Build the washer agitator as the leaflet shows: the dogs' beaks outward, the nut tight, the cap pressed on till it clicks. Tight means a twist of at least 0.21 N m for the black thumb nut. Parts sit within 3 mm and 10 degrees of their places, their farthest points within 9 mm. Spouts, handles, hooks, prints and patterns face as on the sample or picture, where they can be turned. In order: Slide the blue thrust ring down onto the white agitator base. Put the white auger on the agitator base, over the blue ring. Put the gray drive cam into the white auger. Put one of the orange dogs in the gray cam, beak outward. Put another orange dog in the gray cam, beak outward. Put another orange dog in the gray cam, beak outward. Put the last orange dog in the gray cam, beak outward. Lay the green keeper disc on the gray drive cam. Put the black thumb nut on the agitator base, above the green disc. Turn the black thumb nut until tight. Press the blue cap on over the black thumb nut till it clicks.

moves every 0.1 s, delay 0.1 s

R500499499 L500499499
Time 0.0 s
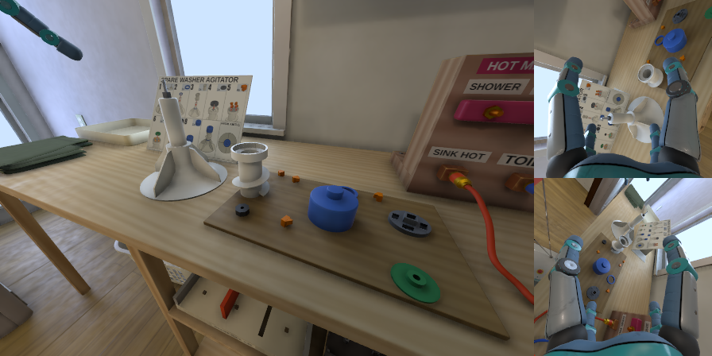C528 R569470288424550541546496589126t500427623i572500623m500572623r428500623e632505235 L453477316566548557558515420126t500573623i573500623m500427623r427500623e355452248 E511528

R500496499 L500496499
R500491499e502490497 L500491499e499496501
R500483499e503481494 L500483499e499490502
R500477499e503475495 L500476499e499485502
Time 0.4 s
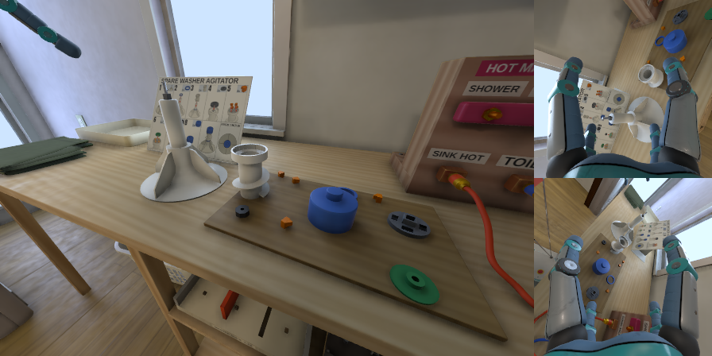C528 R569469288424550541546497589126t500427623i572500623m500572623r428500623e633504234 L453477316566548558558515420126t500573623i573500623m500427623r427500623e355453248 E511528

R500474499e503473498 L500474499e499484502
R499476500e502476498 L500477500e499484502
R499479500e501478497 L500479500e499483501
R500480500e501480497 L500480499e499483501
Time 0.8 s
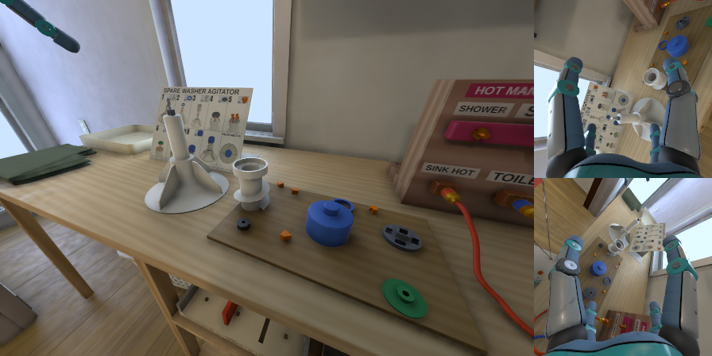C528 R569468288424550541546497589126t500427623i572500623m500572623r428500623e634501233 L453476316566548558558515420126t500573623i573500623m500427623r427500623e355455249 E511528

R500480499e501480497 L500480499e499483501
R500480499e501480497 L500480500e499484501
R500481499e501481497 L500481500e499485501
R500481500e500482498 L500481499e499486501
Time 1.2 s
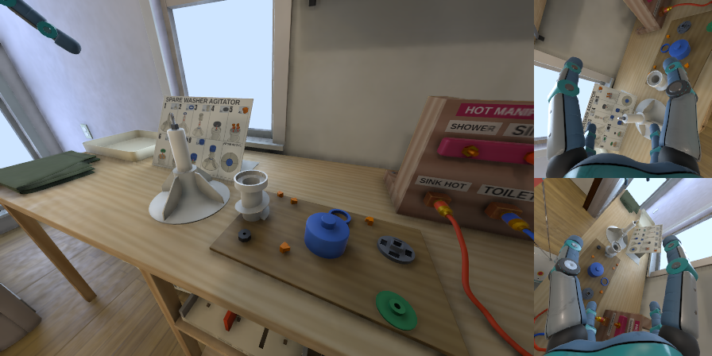C528 R569468288424550541546497589126t500427623i572500623m500572623r428500623e635501232 L453476316566548558558515420126t500573623i573500623m500427623r427500623e354456250 E511528

R500481500e500481498 L500480499e499486502
R500482499e501481496 L500482500e499488503
R500487499e501485494 L500487500e498492504
Re500492495 Le498501504
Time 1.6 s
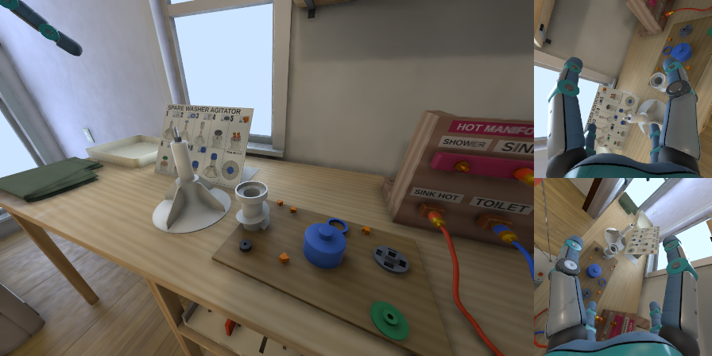C528 R569469288424550541546497589126t500427623i572500623m500572623r428500623e635501231 L453477316566548558558515420126t500573623i573500623m500427623r427500623e354459251 E511528

hold
hold
L500498499
R500497499
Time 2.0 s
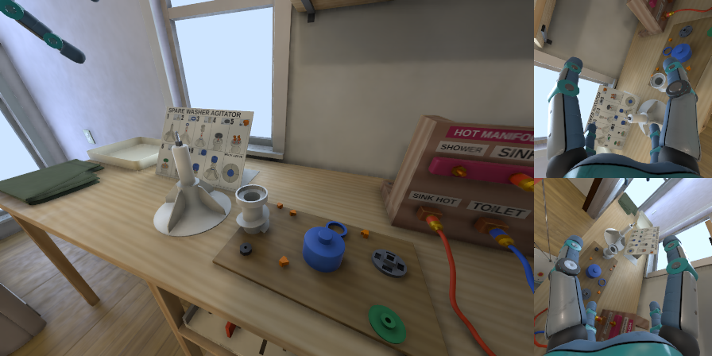C528 R569470288424550541546497589126t500427623i572500623m500572623r428500623e635502230 L453478316566548558558515420126t500573623i573500623m500427623r427500623e354461252 E511528

B499500501
B493500506
B482500516
R499498496 B470499528
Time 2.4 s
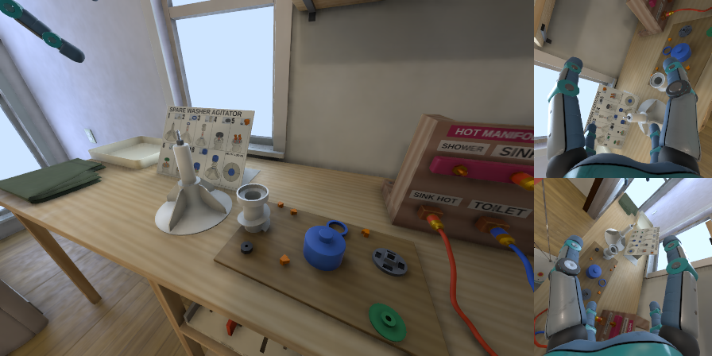C528 R569470288424550541546497589126t500427623i572500623m500572623r428500623e635501229 L453478316566548558558515420126t500573623i573500623m500427623r427500623e353461250 E511528

R498497494 L498497493 B459499539
B450500547
L499498499 B443500556
R500499500 B438500565
